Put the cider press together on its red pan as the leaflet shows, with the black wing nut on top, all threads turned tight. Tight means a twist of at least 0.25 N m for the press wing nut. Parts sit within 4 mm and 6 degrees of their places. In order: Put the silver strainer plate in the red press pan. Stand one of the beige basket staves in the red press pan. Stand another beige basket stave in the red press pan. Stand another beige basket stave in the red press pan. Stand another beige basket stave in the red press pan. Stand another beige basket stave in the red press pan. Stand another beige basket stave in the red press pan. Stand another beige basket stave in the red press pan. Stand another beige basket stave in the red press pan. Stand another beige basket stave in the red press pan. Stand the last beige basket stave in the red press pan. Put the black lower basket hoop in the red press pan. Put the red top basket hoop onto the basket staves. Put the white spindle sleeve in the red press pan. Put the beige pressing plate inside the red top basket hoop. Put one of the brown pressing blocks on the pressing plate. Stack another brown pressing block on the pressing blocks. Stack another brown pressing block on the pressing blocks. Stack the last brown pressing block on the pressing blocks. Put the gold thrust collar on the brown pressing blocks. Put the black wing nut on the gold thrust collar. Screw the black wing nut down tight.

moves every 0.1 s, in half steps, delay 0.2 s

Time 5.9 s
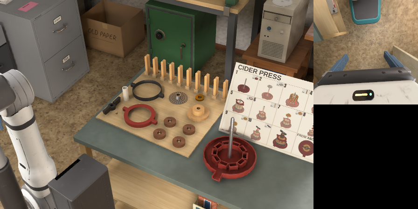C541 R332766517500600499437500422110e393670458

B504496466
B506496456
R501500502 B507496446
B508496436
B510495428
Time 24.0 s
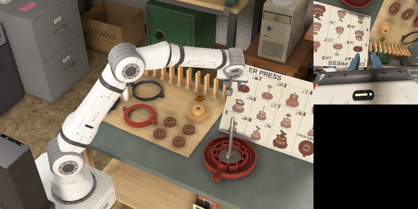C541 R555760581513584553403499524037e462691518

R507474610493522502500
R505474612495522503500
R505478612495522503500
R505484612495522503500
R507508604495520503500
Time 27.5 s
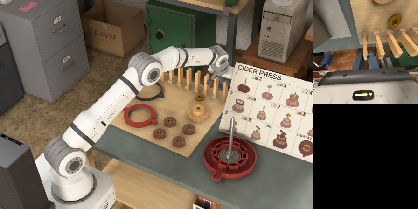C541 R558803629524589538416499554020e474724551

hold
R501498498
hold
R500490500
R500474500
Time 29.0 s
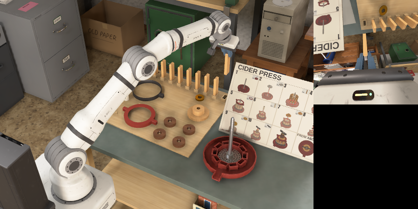C541 R557759625525589537418499557011e469712546

R497420412500522500500
R496438399498524499500
R495456388498526499500
R494472384500528500500
R494484379500530500500
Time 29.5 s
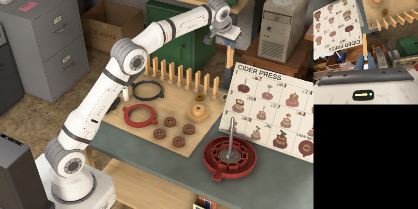C541 R557740603532589532430500572011e461696533

R494490377500530500500
R496494378498530499500
R496494378499530502500
R494496377499532502500
R494498377500532500500
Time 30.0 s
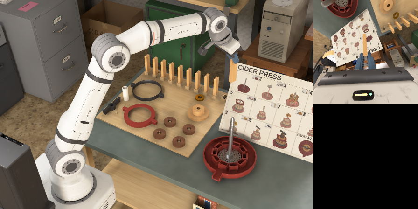C541 R556737572540589523451499587011e449683518

R494504379498530499500
R494516379498528499500
R496534386500528500500
R495552394500526500500
R495572409498524501500
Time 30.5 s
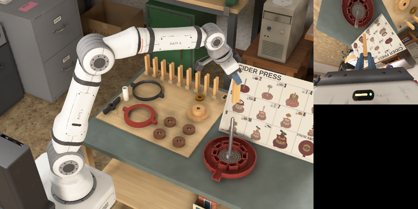C541 R554741542544589512475499597011e440677508

R497590426498520501500
R497604445500514500500
R499610462500508500500
R499614477500506500500
R498618491
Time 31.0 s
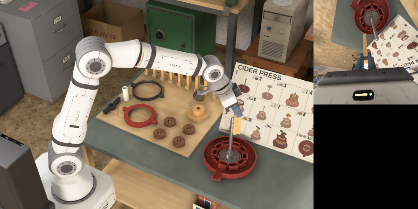C541 R553763525545589505490499600011e442678504

R499614498
R500604500
R500582500
R500554500
R498526499
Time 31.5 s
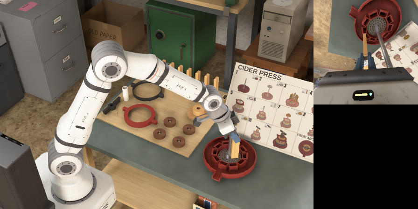C541 R553792523545589504492500600011e453683506

hold
hold
R500500500
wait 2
R498508501
R498518501
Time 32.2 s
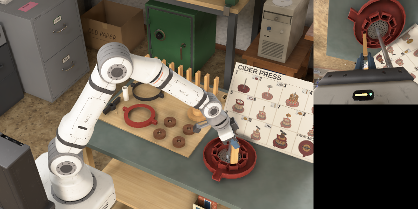C541 R553794523545589504492500600011e455684506

R498526501
R500528500
R500528500
R500524500
R500516500
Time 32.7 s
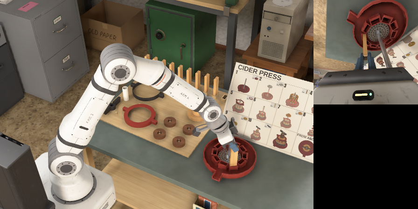C541 R553800524545589504492500600011e458686507

hold
R500500500
hold
hold
R500500500500500500512
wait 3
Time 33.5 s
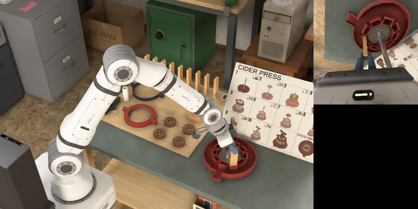C541 R553802524545589504492500600019e459687507

hold
hold
R500490500
R500476500
R500450500
R498424501
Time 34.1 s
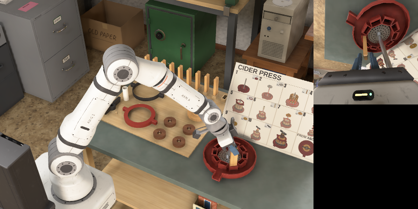C541 R553799524545589504492500600023e458686507

R496402505500498500500
R493392510
R490392520500496500500
R484398533500492500500
R477420551500486500500
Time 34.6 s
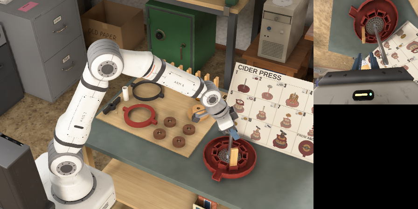C541 R551774527545589505489500599023e446679505

R467454570500484500500
R464488587499480502500
R466512601500476500500
R475522607500474500500
R483528610500474500500
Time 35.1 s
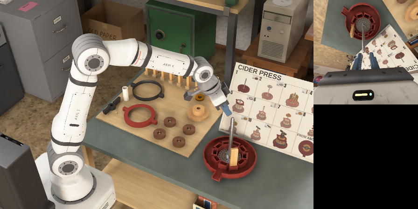C541 R544766544544589511475500597023e438677509

R490526612500474500500
R497528612502474501500
R502526613502474501500
R507526612500474500500
R509526613500474500500
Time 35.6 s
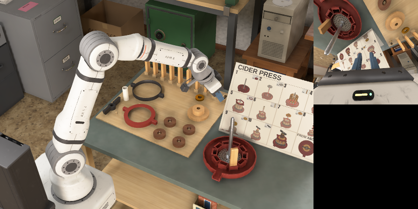C541 R542774575540589522452500588023e445681519

R509526611500474500500
R512526610502474501500
R511526612502472501500
R511528612502474501500
R511528612500474500500
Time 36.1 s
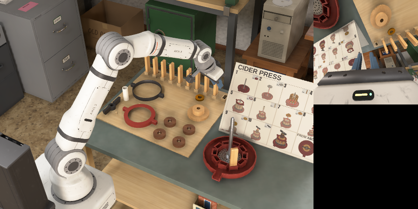C541 R544780600534590529435500576023e455692533

R510532609500474500500
R510536607502474499500
R511540599502476499500
R509542584502480499500
R506538558500486500500
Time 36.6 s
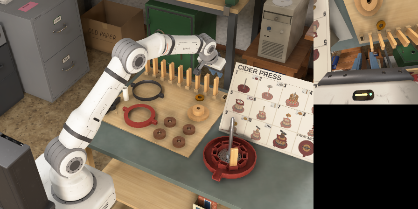C541 R547789630526589536419500558023e464709548

R504530530
R501518511
hold
hold
hold
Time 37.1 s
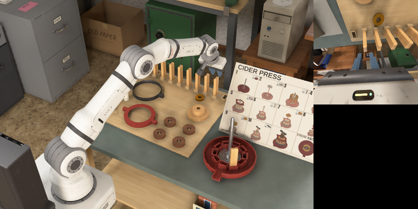C541 R548795636524589537416500555023e468717553

R500508500
R500520500
R500532500
R500536500
R500530500
R500518500
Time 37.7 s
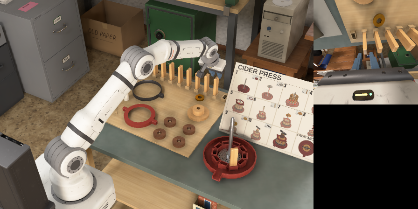C541 R548801636524590537416500555023e469719554

R500508500
hold
hold
hold
R498498499500500500477
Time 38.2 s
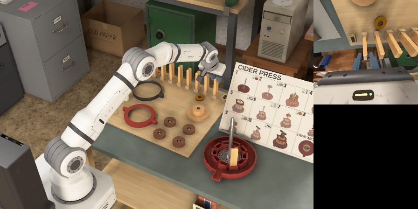C541 R548803636524589538416500555023e469720554

hold
hold
hold
R500496500
R500482500
R501462498
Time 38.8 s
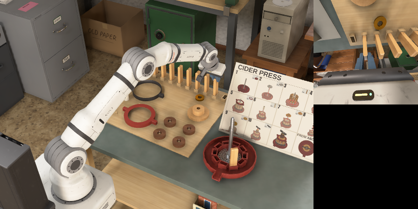C541 R548803636524589537416500555011e469720554

R501430490
R504406480
R504398457500504500500
R508404438500506500500
R510414417500506500500
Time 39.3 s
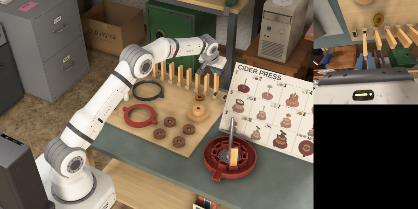C541 R548786632525589537417500555011e466712550

R510424407500506500500
R513436400500508500500
R512442395499508502500
R513448393499508502500
R513452391498508499500
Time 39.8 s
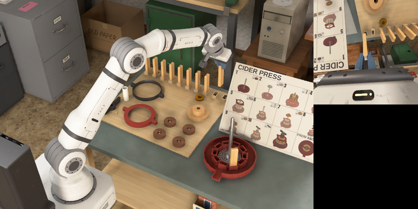C541 R551769611527589537420500560011e461697535

R514456389498508499500
R514456387500508500500
R514456387499508502500
R514458389498508501500
R514458389498508499500
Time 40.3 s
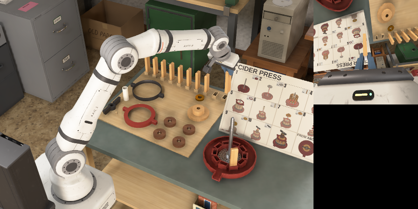C541 R554757584529589535424499565011e455687521

R514460389500510500500
R513462385500510500500
R513474385498508501500
R515496386498508501500
R514516387500508500500
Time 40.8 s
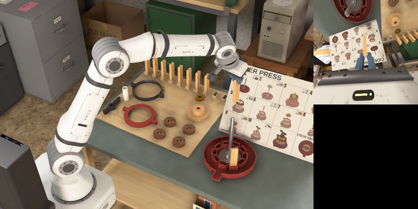C541 R557747556532589532429499571011e450682509

R512548401500508500500
R509576419498506499500
R507602446498504499500
R506612466500504500500
R503616482
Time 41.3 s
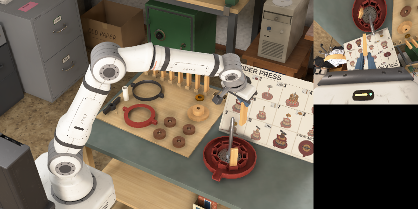C541 R560758531533590530434500575011e452682502

R502616492
R501610498
R498596499
R498566499
R500540500
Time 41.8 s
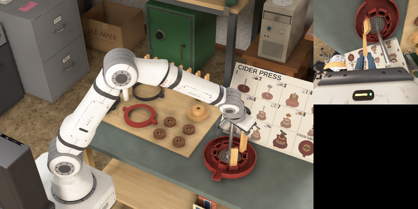C541 R561788528533589530435499576011e462688502

R500516500
hold
hold
hold
hold
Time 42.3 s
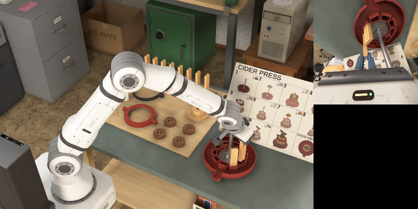C541 R561794528534589530435499576011e464690502

R500508500
R500516500
R498526499
R500528500
R500528500
R500524500
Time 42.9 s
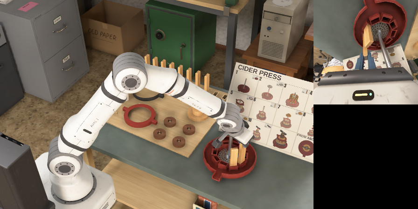C541 R561798528534589530435499576011e466692502

R500514500
hold
hold
R500500500500500500512
hold
hold
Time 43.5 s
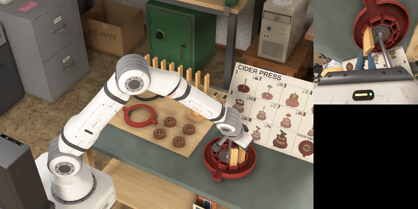C541 R561801528533589530435499576011e468693503

hold
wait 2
R500490500
R500476500
R499450502
R499424504
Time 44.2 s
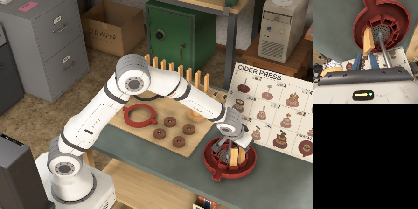C541 R561800528533589530435499576023e467692502

R501402511
R505394520500498500500
R510402538
R514422558500496500500
R516450582500494500500
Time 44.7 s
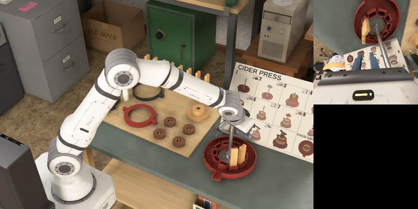C541 R561779531533589530434500575023e458686503

R517482599502492501500
R510504609502492501500
R500512613500492500500
R488512611501492498500
R482510611501492498500
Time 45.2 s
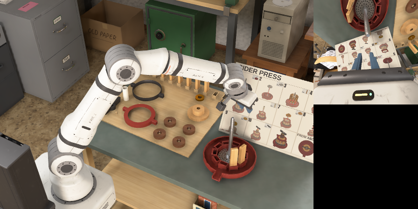C541 R565772553531590532430499572023e462690513

R474512609502492501500
R472512611500492500500
R467514607500492500500
R465512606501492498500
R463510606502492499500
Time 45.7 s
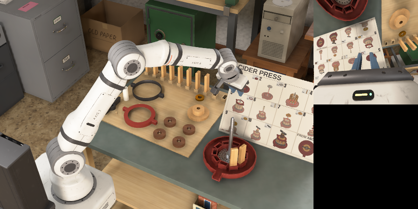C541 R559775581529590533425500567023e462693525

R462512608502492501500
R463512606500492500500
R463516606500492500500
R461516605500492500500
R463522606502492501500
